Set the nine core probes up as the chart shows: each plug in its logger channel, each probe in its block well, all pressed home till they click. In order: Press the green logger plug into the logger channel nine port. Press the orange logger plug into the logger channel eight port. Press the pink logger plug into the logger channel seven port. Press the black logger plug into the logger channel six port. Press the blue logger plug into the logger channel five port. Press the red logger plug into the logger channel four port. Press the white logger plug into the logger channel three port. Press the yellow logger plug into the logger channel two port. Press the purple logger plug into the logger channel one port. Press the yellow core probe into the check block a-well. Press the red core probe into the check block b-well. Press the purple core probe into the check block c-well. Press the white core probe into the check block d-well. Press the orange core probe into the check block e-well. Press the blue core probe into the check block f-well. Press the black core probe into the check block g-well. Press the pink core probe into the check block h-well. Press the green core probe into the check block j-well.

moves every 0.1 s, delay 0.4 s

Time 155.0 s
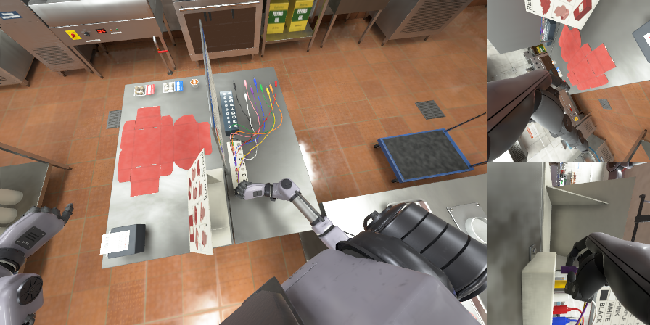C569 R491695296428541556431465437000t511537606i522556609m505545563r488543556l472540551e588647228 L356622251422549538443467425072t515512623i526396624m505456574r489460566l473463559e409614146 E466569

hold
R501503499t506509496i499489493
R501500500t502503499i500496498
R501499499t500499500i500500501
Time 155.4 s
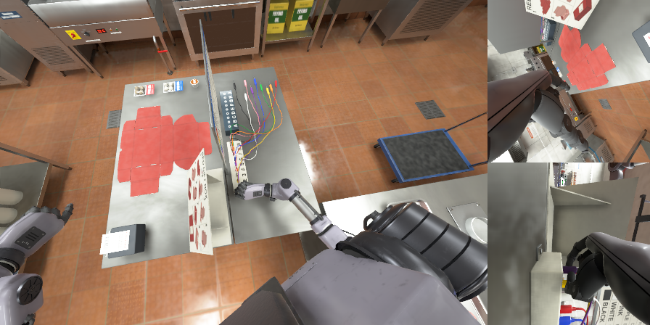C569 R491697296428542556431465437000t511536606i522556609m505545563r488543556l472540551e587647229 L356622251422549538443467425072t515512623i526396624m505456574r489460566l473463559e409614146 E466569

R502499499i500501500
R505496497
R510493495t500499499i500501499
R518487491t500497500i500502499
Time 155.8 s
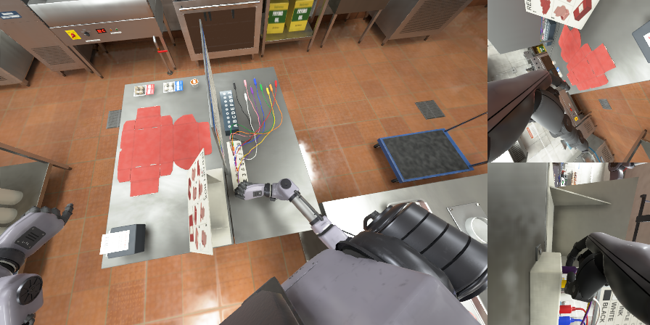C569 R491697296429542556430466437000t511536607i522557609m505545563r488543556l472540551e587647229 L356622251422549538443467425072t515512623i526396624m505456574r489460566l473463559e409614146 E466569

R525484491500500499500i500504499m500500501r500500501l500500501
R529487507500496493500t502497501i500504500m500499505r500499505l500499504
R530491528500492487500t503497501i500503501m500498507l500499504
R527490548501492483500t504498501m500498508r500499505l500499504
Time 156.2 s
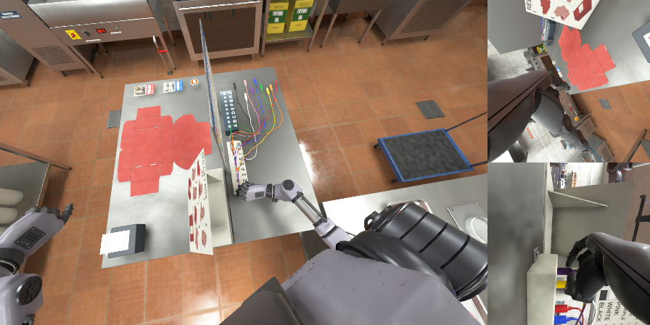C569 R495695294429542556430466437003t511535606i522558609m505545563r488543556l472540551e590646227 L356622251422549538443467425072t515512623i526396624m505456574r489460566l473463559e409614146 E466569

R523488555502495482500t503499501m500500506r500499505l500499504
R520483558503499482500m500500504r500499505l500499504
R518478557504502484500r500499504l500499503
R517472556505504486500r500499502l500499502
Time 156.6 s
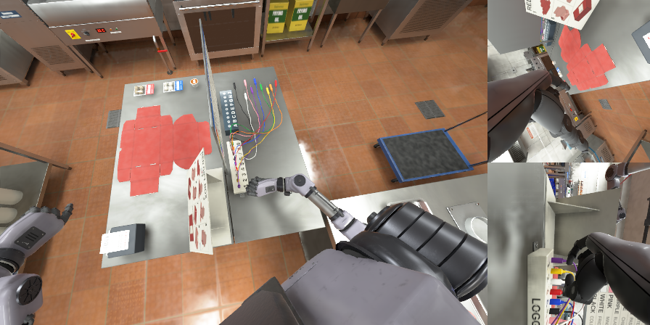C569 R507690300431551551431475432008t513531607i522563609m505544568r488542560l472539555e604641234 L356622251422549538443467425072t515512623i526396624m505456574r489460566l473463559e409614146 E466569

R516468555506506487500m500500501
R514464552507507488500
R513460550507508490500
R513457546508509492500
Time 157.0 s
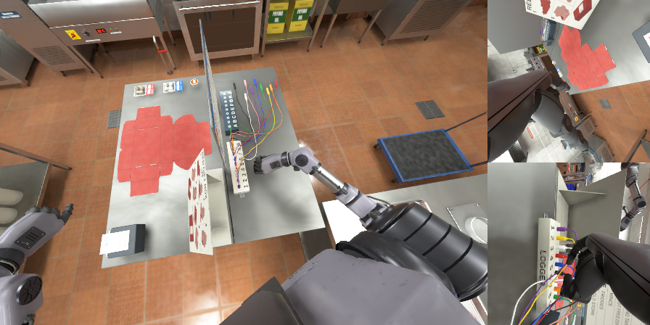C569 R516682325445564553429496430008t515530608i522563609m505543573r489541566l473538559e609637255 L356622251422549538443467425072t515512623i526396624m505456574r489460566l473463559e409614146 E466569

R512453544509510493500
R511451541509511495500
R511448539509511496500
R511446535509511497500
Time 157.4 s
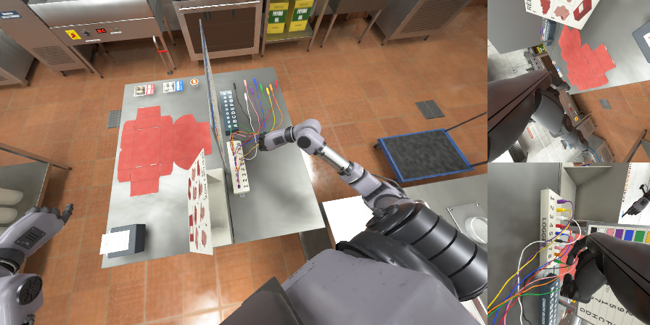C569 R521668345459567562424513436008t515530608i522563609m505543574r489540566l473538560e612631272 L356622251422549538443467425072t515512623i526396624m505456574r489460566l473463559e409614146 E466569

R510446531509511498500
R508452525509510499500
R506461518507508500500
R504475510505505500500
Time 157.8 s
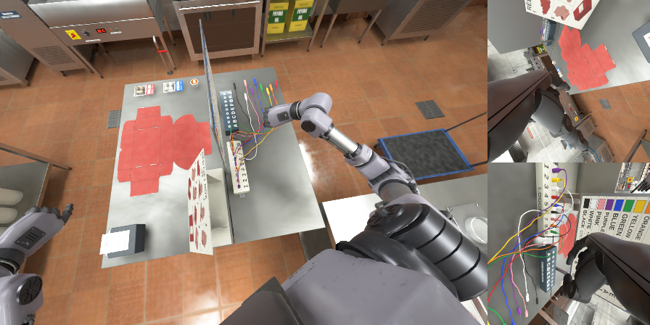C569 R527644366477560577416527453008t515530608i522563609m505543574r489540566l473538560e613623284 L356622251422549538443467425072t515512623i526396624m505456574r489460566l473463559e409614146 E466569

R503484506503503500500
R501493503
hold
hold
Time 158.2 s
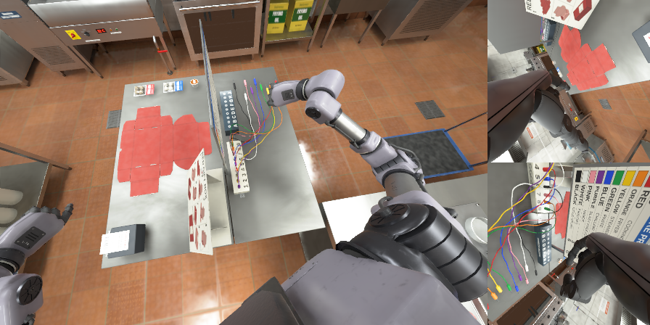C569 R531625376488551585411533468008t515530608i522563609m505543574r489540566l473538560e614616292 L356622251422549538443467425072t515512623i526396624m505456574r489460566l473463559e409614146 E466569

hold
R500499500 L500499500
R500496500e502495499 L500495500e500495500
R500490500e501489499 L500490500e500490500
R500485500e501484499 L500485500e501484500
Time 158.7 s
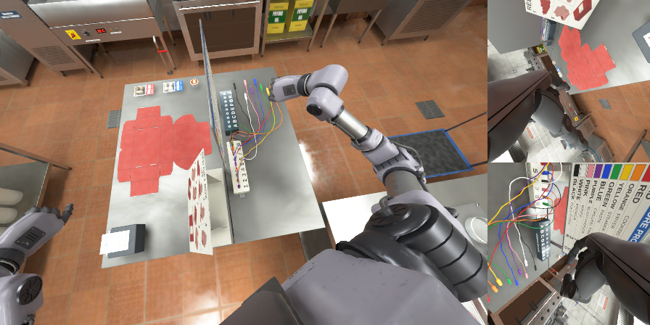C569 R531622377489550586411533470008t515530608i522563609m505543574r489540566l473538560e614615294 L356622251422549538443467425072t515512623i526396624m505456574r489460566l473463559e409614146 E466569

R500481500e501481499 L500481500e500481500
R500476500e502477501 L500476500e499477500
R500474500e502475502 L500474500e497475500
R500477500e501478501 L500477500e499477500
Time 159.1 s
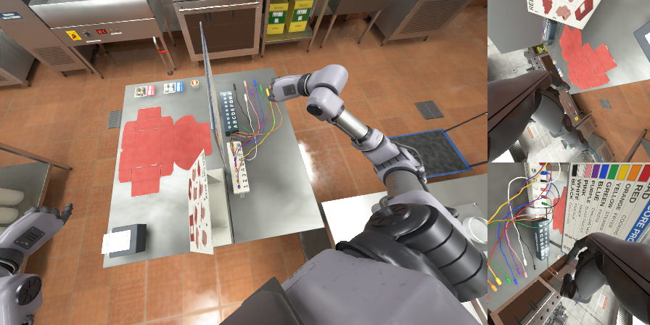C569 R531621377489550586411533470008t515530608i522563609m505543574r489540566l473538560e614614294 L356621251422549538443467425072t515512623i526396624m505456574r489460566l473463559e409614146 E466569

R500477500e501478500 L500477500e499478500
R500480500e500480499 L500480500e500480500
R500480500e500480499 L500480500e500480500
R500479500e500479499 L500480500e500479500
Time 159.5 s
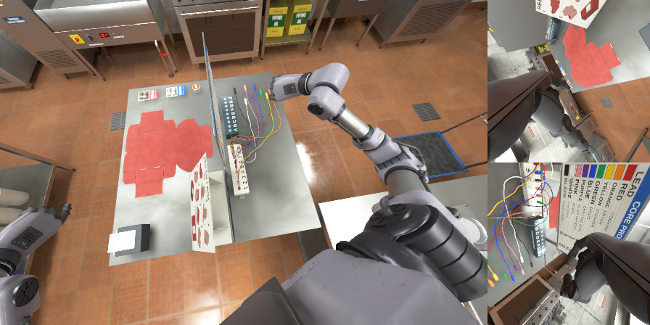C568 R537619376492550586410533473008t515530608i522563609m505543574r489540566l473538560e617613291 L358619256423549540440467427072t515512623i526396624m505456574r489460566l473463559e406613149 E466569

R500478500e500478500 L500478500e500478500
R500480500e500479499 L500479500e501479500
R500480500e500479499 L500479500e500479500
R500479500e500479500 L500479500e500479500
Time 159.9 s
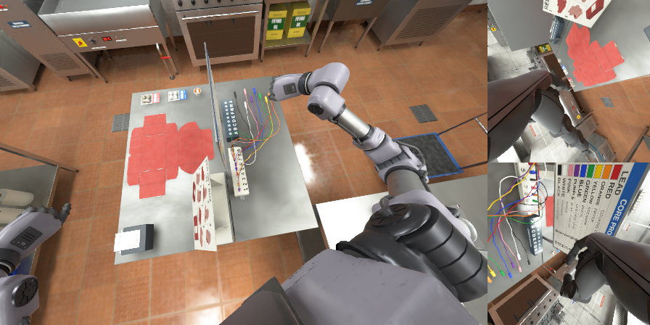C568 R530620375491550586410533471008t515530608i522563609m505543574r489540566l473538560e611614291 L353620252422549539442467426072t515512623i526396624m505456574r489460566l473463559e403613146 E466569

R500478500e500479500 L500479500e500479500
R500478500e500478500 L500478500e500478500
R500477500e501478500 L500478500e500478500
R500479500e500480500 L500480500e500480500
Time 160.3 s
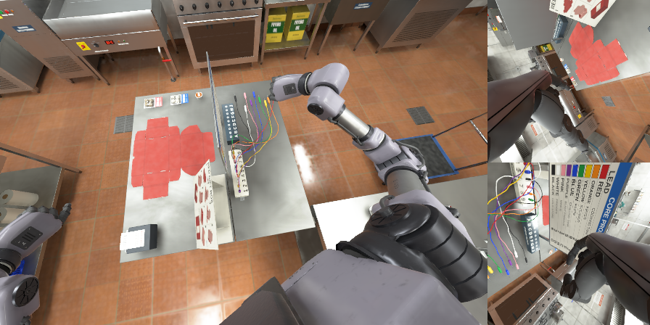C569 R533621374491550586410533472008t515530608i522563609m505543574r489540566l473538560e614615289 L355621252423549540441467426072t515512623i526396624m505456574r489460566l473463559e404615146 E466569

R500481500e500481499 L500481500e500480500
R500481500e500481499 L500480500e500480500
R500480500e500480499 L500480500e500480500
R500479500e500479499 L500479500e500479500
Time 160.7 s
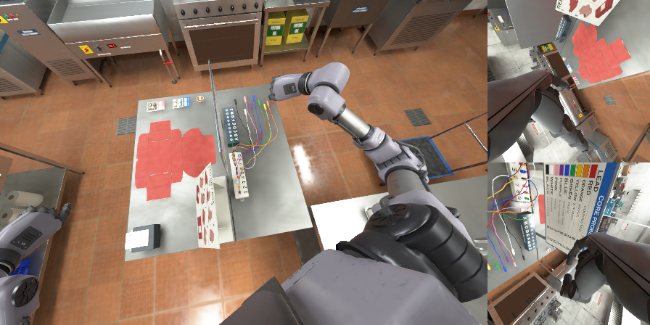C569 R539620374492550586410533473008t515530608i522563609m505543574r489540566l473538560e619614289 L360620255423549540440467427072t515512623i526396624m505456574r489460566l473463559e408614148 E466569

R500482500e500481498 L500482500e502481500
R500486500e499484497 L500486500e503484501
R500491500e499490498 L500491500e502490501
R500497500
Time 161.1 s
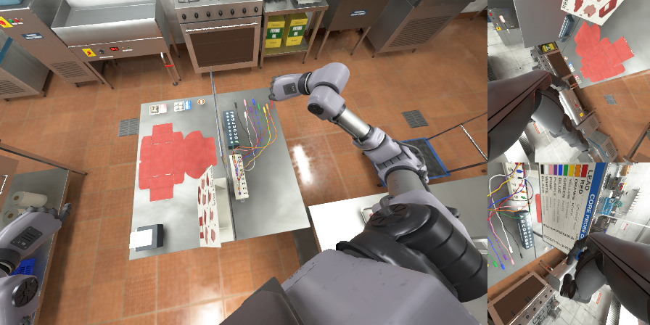C569 R535619373491550586410533472008t515530608i522563609m505543574r489540566l473538560e616613289 L357619251423549540441467426072t515512623i526396624m505456574r489460566l473463559e407613145 E466569

hold
hold
hold
hold
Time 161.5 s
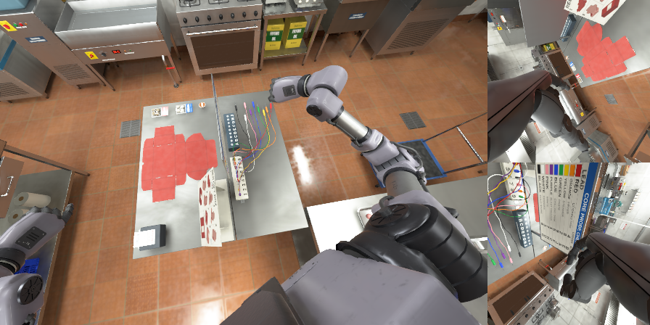C569 R530623374491550586410533472008t515530608i522563609m505543574r489540566l473538560e610616289 L352623252423549540441467426072t515512623i526396624m505456574r489460566l473463559e402616146 E466569

B501499501
B506495507
B514489517
B525481529
B534475540
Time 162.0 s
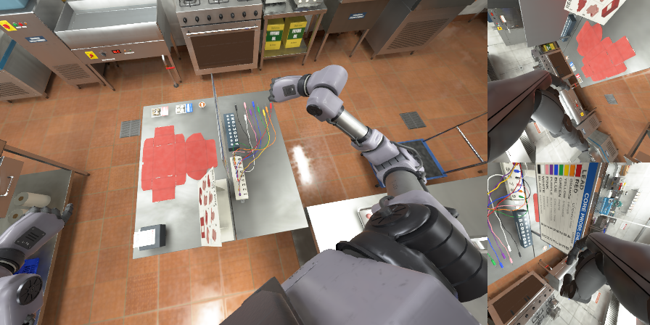C569 R530623374491550586410533472008t515530608i522563609m505543574r489540566l473538560e610616289 L352623252423549540441467426072t515512623i526396624m505456574r489460566l473463559e402615146 E466569

B542470548
B547466554
B550463558
B552462560
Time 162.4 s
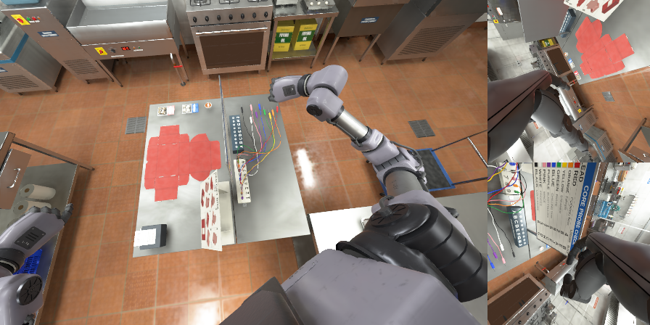C569 R533620374489550586411533470008t515530608i522563609m505543574r489540566l473538560e616612287 L358620248422549538443467425072t515512623i526396624m505456574r489460566l473463559e409612142 E466569

B553463561
B550465557
B543469550
B537473544
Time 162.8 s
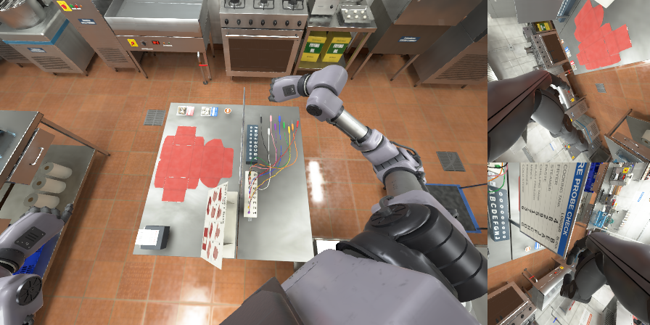C569 R535623379489550586411533469008t515530608i522563609m505543574r489540566l473538560e620616291 L361623252422549537443467424072t515512623i526396624m505456574r489460566l473463559e413615146 E466569

B528479533
B519486522
B509493511
B504495507
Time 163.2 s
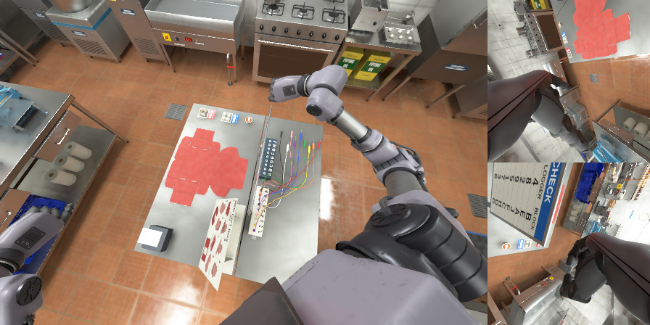C569 R535621384490550586410533470008t515530608i522563609m505543574r489540566l473538560e618614296 L359621259422549538442468425072t515512623i526396624m505456574r489460566l473463559e410613153 E466569

B505488512
B511477523
B518466535
B524457544
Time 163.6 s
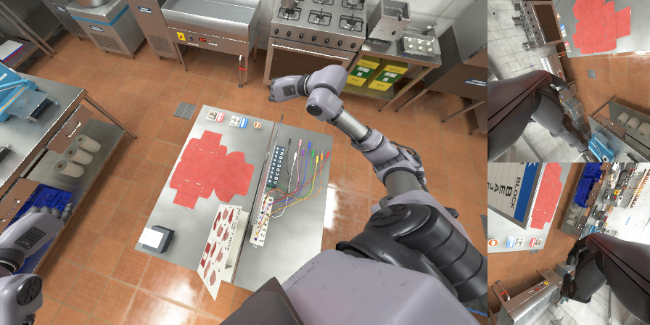C568 R534621377492550586410533472008t515530608i522563609m505543574r489540566l473538560e614614291 L356621256423549540441467426072t515512623i526396624m505456574r489460566l473463559e405613149 E466569

B528450552
B530445557
B531444558
B531444559
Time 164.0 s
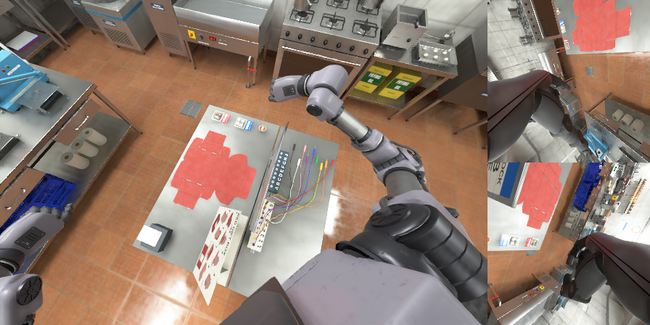C569 R535626376490550586410533470008t515530608i522563609m505543574r489540566l473538560e618618289 L360625251422549538442467425072t515512623i526396624m505456574r489460566l473463559e409618145 E466569

B531446557
B528450553
B524457545
B519465536
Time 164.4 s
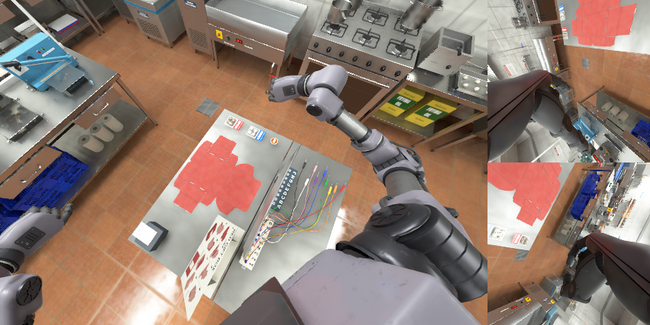C569 R534622380489550586411533470008t515530608i522563609m505543574r489540566l473538560e617614292 L359621255422549538443468425072t515512623i526396624m505456574r489460566l473463559e409613149 E466569

B513475526
B507486516
B502494507
B500491509
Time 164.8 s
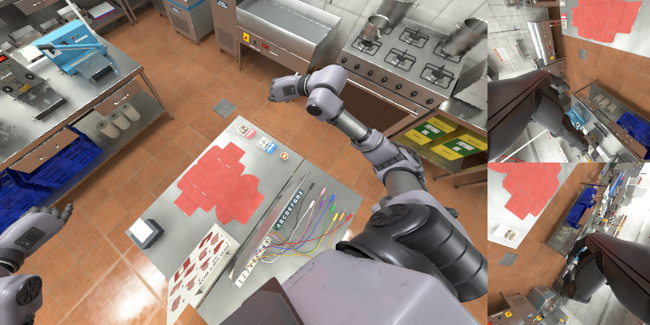C569 R534623377492550586410533472008t515530608i522563609m505543574r489540566l473538560e614616292 L356623256423549540441468426072t515512623i526396624m505456574r489460566l473463559e405615149 E466569

B500480518
B501466531
B503454542
B504445551
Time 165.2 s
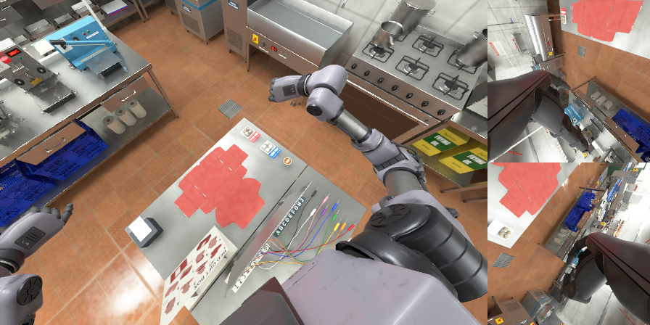C569 R535623375491550586410533471008t515530608i522563609m505543574r489540566l473538560e616616290 L358623252422549539442467426072t515512623i526396624m505456574r489460566l473463559e409615146 E466569

B504439557
B504435560
B504434561
B505435560
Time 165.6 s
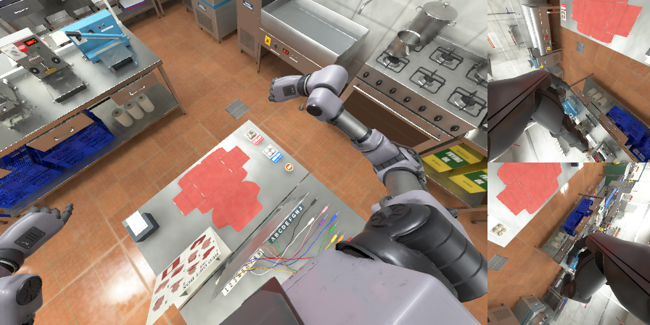C569 R535623378490550586410533470008t515530608i522563609m505543574r489540566l473538560e617616291 L360623253422549538443467425072t515512623i526396624m505456574r489460566l473463559e408615148 E466569

B504442554
B503447550
B502457541
B502467532
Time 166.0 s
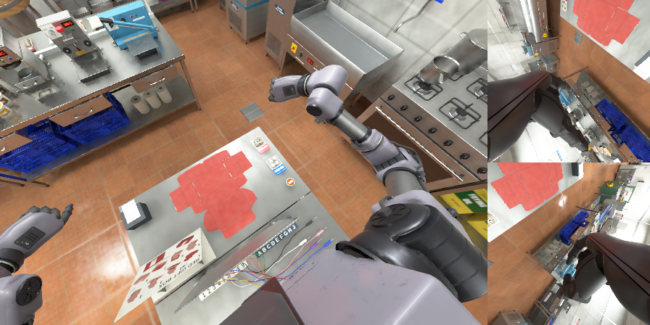C569 R536622384489550586411533469008t515530608i522563609m505543574r489540566l473538560e618615297 L362622257422550538443468424072t515512623i526396624m505456574r489460566l473463559e410614152 E466569

B501478521
B500490510
B498493507
B494486514
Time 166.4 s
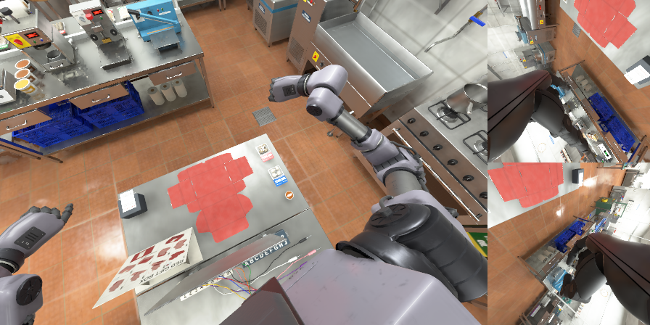C568 R535622378491550586410533472008t515530608i522563609m505543574r489540566l473538560e615614291 L358622256423549540441468426072t515512623i526396624m505456574r489460566l473463559e406614150 E466569

B488474527
B483462538
B480453548
B478446554
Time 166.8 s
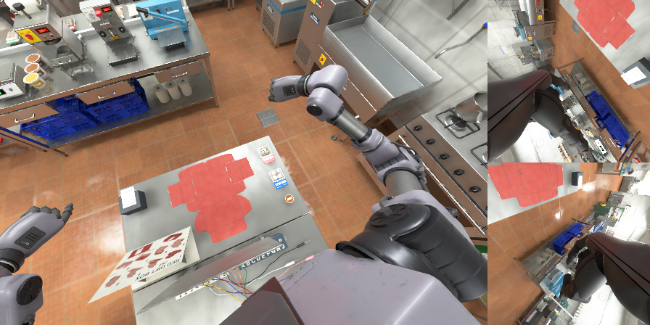C569 R531624382490550586410533471008t515530608i522563609m505543574r489540566l473538560e613616298 L355623259422549539442467425072t515512623i526396624m505456574r489460566l473463559e405616154 E466569

B477441559
B476440560
B476441560
B477444557
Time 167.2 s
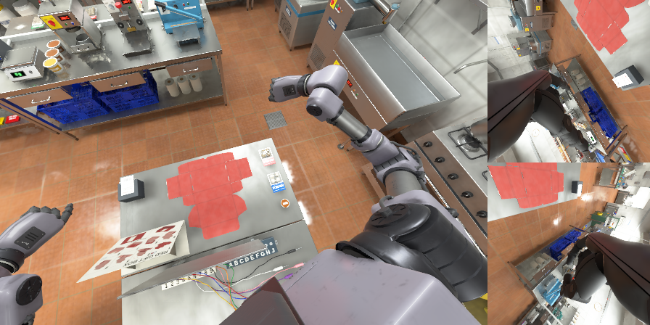C569 R534622376490550586410533470008t515530608i522563609m505543574r489540566l473538560e615615290 L359622251422549538443467425072t515512623i526396624m505456574r489460566l473463559e406614148 E466569

B480449552
B482456545
B486466536
B490477525
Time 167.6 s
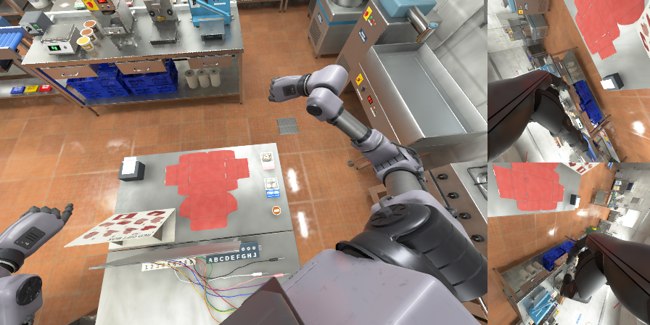C569 R532620378489550586411533469008t515530608i522563609m505543574r489540566l473538560e614612293 L359620251422549537443468424072t515512623i526396624m505456574r489460566l473463559e407611148 E466569

B495488513
B496495507
B490493511
B481485523
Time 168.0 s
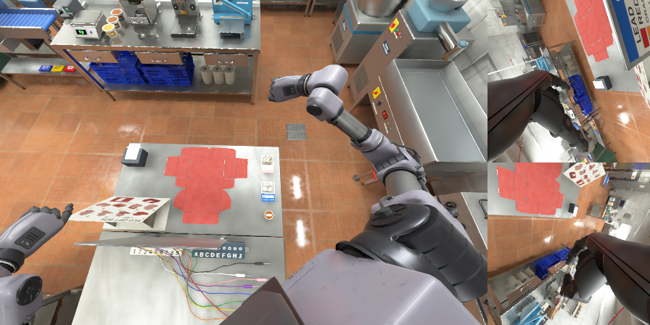C569 R533624376490550586410533471008t515530608i522563609m505543574r489540566l473538560e614617291 L357624252422549539442468425072t515512623i526396624m505456574r489460566l473463559e406616147 E466569

B471475535
B464467545
B458461553
B453458559
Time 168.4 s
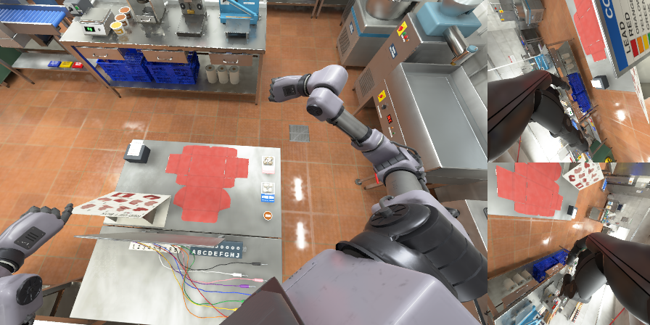C569 R536623373491550586410533472008t515530608i522563609m505543574r489540566l473538560e617615288 L359622251422549540441467426072t515512623i526396624m505456574r489460566l473463559e407615146 E466569

B451456561
B453457560
B455458559
B458461555
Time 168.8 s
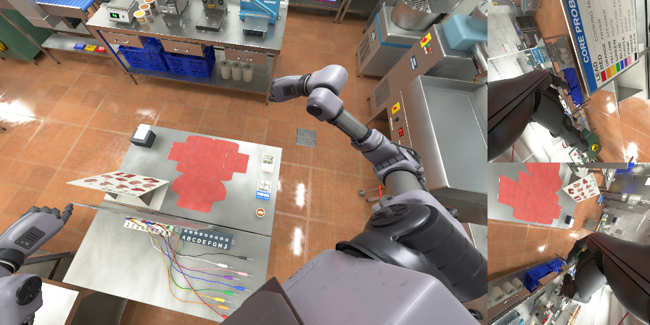C569 R532624374489550586411533469008t515530608i522563609m505543574r489540566l473538560e613617290 L358624246422549537443468424072t515512623i526396624m505456574r489460566l473463559e406616145 E466569

B463467546
B470474537
B479482527
B489490515
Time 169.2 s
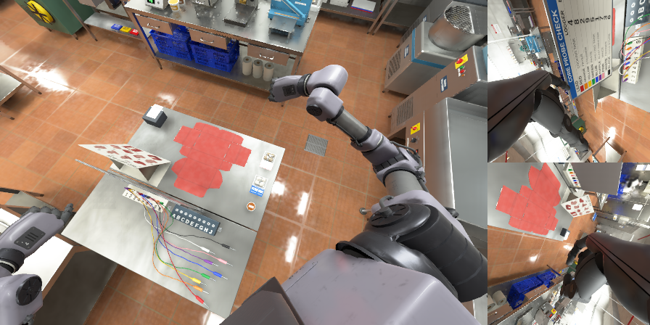C569 R534622378491550586410533472008t515530608i522563609m505543574r489540566l473538560e614615294 L357622256423549540441468426072t515512623i526396624m505456574r489460566l473463559e407614149 E466569

hold
hold
hold
hold
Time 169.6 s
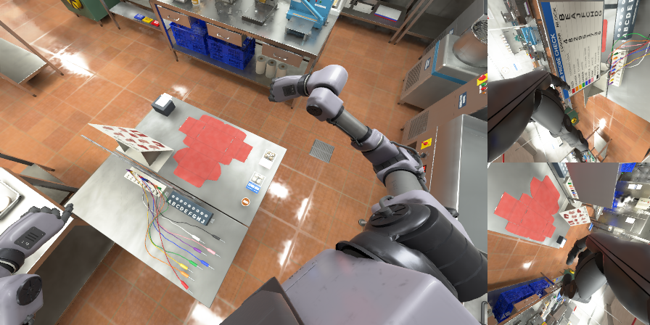C569 R538627377491550586410533472008t515530608i522563609m505543574r489540566l473538560e618619292 L361627255423549540441468426072t515512623i526396624m505456574r489460566l473463559e409619149 E466569

hold
hold
R500501500 L500501500
R500504500e500505500 L500505500e500505500
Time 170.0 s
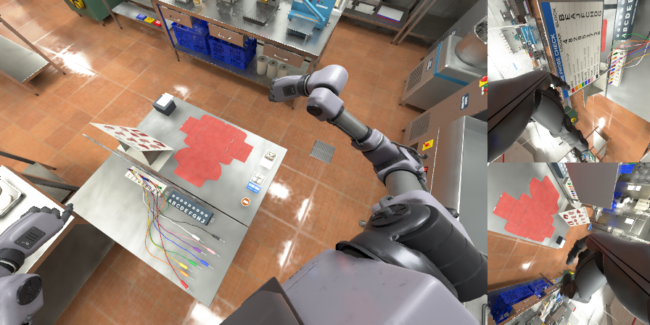C568 R532621377492550586410533472008t515530608i522563609m505543574r489540566l473538560e612614291 L353621256423549540441467426072t515512623i526396624m505456574r489460566l473463559e402613150 E466569

R500510500e500510500 L500510500e500510500
R500515500e500516500 L500515500e499515500
R500520500e500520500 L500519500e500519500
R500525500e499523499 L500524500e501523500
R500527500e499525498 L500527500e503525501
R500523500e499523499 L500524500e502523500
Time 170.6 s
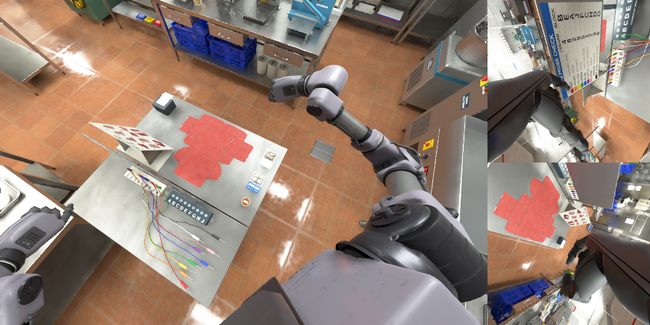C568 R532624376492550586410533472008t515530608i522563609m505543574r489540566l473538560e612616291 L354624255423549540441467426072t515512623i526396624m505456574r489460566l473463559e403616149 E466569

R500521500e500521500 L500522500e500522500
R500520500e500520500 L500520500e500520500
R500520500e500520500 L500519500e500520500
R500520500e500520500 L500520500e500520500
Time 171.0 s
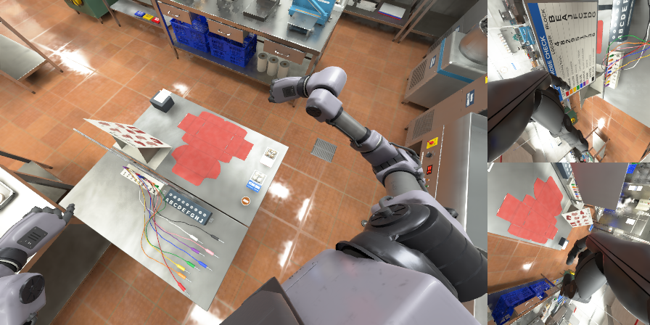C569 R533625378491550586410533472008t515530608i522563609m505543574r489540566l473538560e613617292 L356625255423549539441467426072t515512623i526396624m505456574r489460566l473463559e407617149 E466569

R500519500e500520501 L500519500e499520500
R500521500e500521500 L500521500e499521500
R500521500e500521500 L500521500e500521500
R500521500e500522500 L500522500e501522500
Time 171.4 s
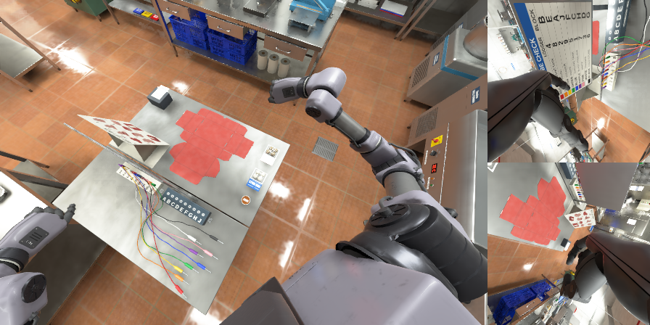C569 R539628375491550586410533472008t515530608i522563609m505543574r489540566l473538560e619620289 L361628253423549540441467426072t515512623i526396624m505456574r489460566l473463559e411619147 E466569

R500520500e500521500 L500520500e500521500
R500520500e500521500 L500520500e500520500
R500521500e500521500 L500520500e500520500
R500521500e500521500 L500521500e500521500
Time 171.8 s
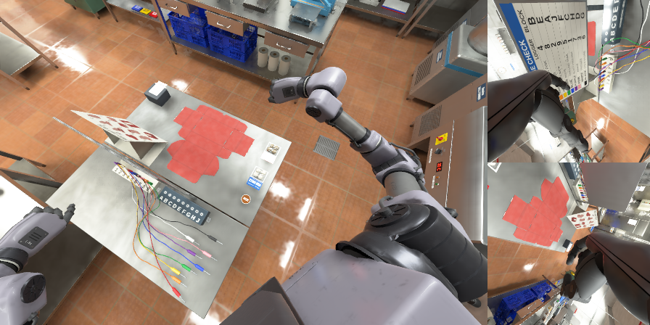C569 R535626375492550586410533472008t515530608i522563609m505543574r489540566l473538560e615617289 L357625254423549540441467426072t515512623i526396624m505456574r489460566l473463559e407617148 E466569

R500521499e500521500 L500521500e500521500
R500519500e500520500 L500520500e500520500
R500518500e500519501 L500518500e499519500
R500515500e501517502 L500515500e497517499
